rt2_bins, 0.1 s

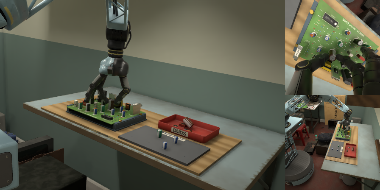R 748 332 882, -2 3 -100, -60 80 3, 19, tips 0 -23 175, 30 94 177, 0 20 177, -30 95 176. Base. Camera -1 -534 1213, 71 66 -26, 69 -72 8

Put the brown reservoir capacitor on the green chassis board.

0 128 128 126 128 128 128 248 128 130 127 128 129 128 128 126 127 128 128 128 128 128 128
